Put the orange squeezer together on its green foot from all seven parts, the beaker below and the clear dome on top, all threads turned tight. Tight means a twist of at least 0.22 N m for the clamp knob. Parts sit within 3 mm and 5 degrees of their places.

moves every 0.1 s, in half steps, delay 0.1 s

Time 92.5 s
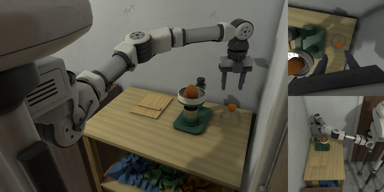C530 R582612436499600499599501488054e494557423

R509554499
R503524501
hold
hold
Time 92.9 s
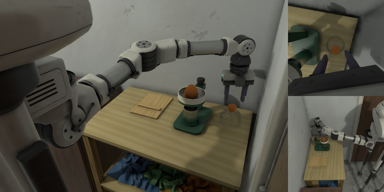C530 R584621436500600500599500488054e495561423

hold
R499510503
R499520503
R498538504
R498546504
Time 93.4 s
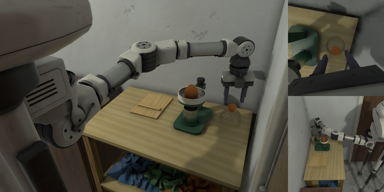C530 R584623436500600500599500488054e494562423

R499544503
R501530502
R502516499
hold
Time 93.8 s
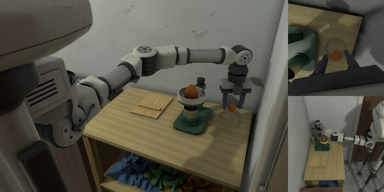C530 R584632437500600500599500488054e494566423

hold
R498500501500500500469
hold
hold
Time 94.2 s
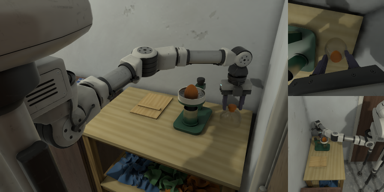C530 R584632436500600500599500488053e494566424

hold
hold
hold
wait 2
R500486500
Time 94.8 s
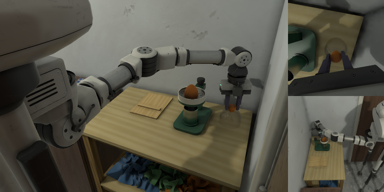C530 R584632437500600500599500488032e494566424

R500470500
R500438500
R497410499
R493382500
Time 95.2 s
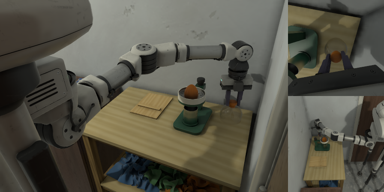C530 R584621436500600500599500488032e494561423

R484370500
R477364500
R465366499
R449374499
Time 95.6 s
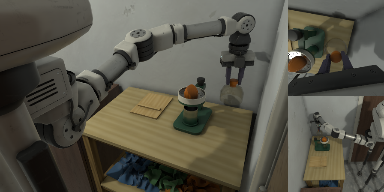C530 R580598437500600500599500488032e492551423

R429384501
R407406503
R388426502e390446529
R376448502
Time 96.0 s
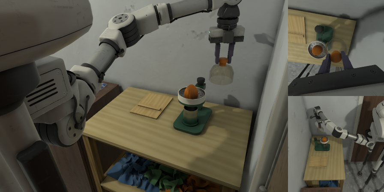C530 R562575437501600500599500488032e474536427

R378466501
R402498501
R428526502
R459540501
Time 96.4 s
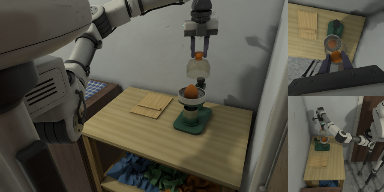C530 R542573437500600500599500488032e453533431

R482536501
R497522499
hold
hold
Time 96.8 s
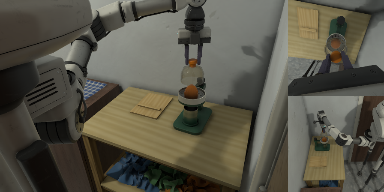C530 R540578437500600500599500488032e450535432

hold
R498512501
R498528504
R498548504
R499558503
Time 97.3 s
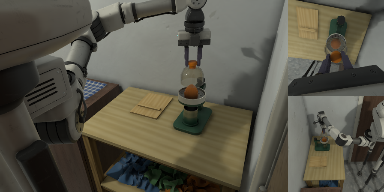C530 R539581437500600500599500488032e450537433

R500560500
R500556500
R500542500
R500526500
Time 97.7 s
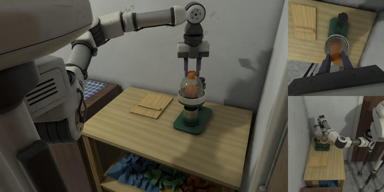C530 R539592437500600500599500488032e449541435

R500512500
hold
hold
R500500500502500499515
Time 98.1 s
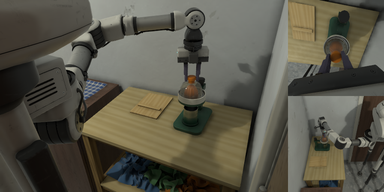C530 R539595437500600500599500488032e449542435

hold
hold
hold
hold
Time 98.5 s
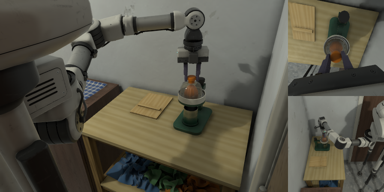C530 R539595437500600500599500488040e449542435

hold
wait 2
R500486500
R499468498
R498440497
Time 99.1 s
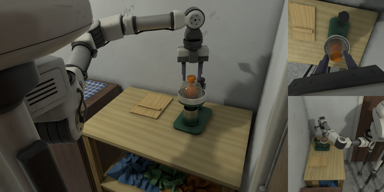C530 R539594437500600500599500488047e449542435

R493420492500500500533
R474418476
R453436455e463476491
R436460440e447496500
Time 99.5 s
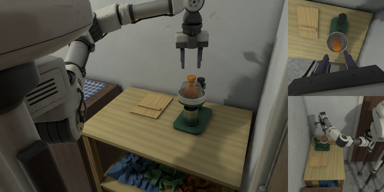C530 R535578433501600501599499488058e445535432

R432478438e443502501
R445492449
R464496465
R483500482
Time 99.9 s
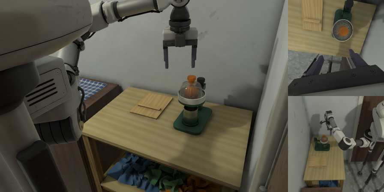C530 R524574422501600501599499488080e435534432

hold
hold
R500500500
hold
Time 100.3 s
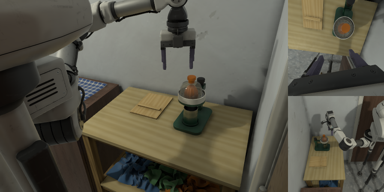C530 R523575422501600500599500488080e435534432

hold
hold
hold
hold
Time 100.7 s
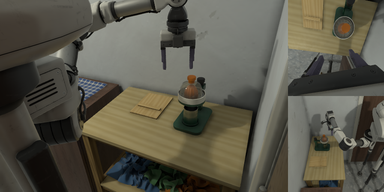C530 R523574422500600500599500488080e435534432

hold
hold
hold
hold
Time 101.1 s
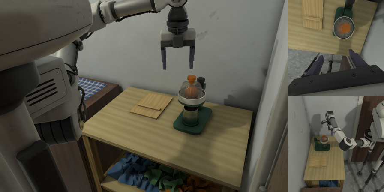C530 R523574422500600500599500488080e435534432

done
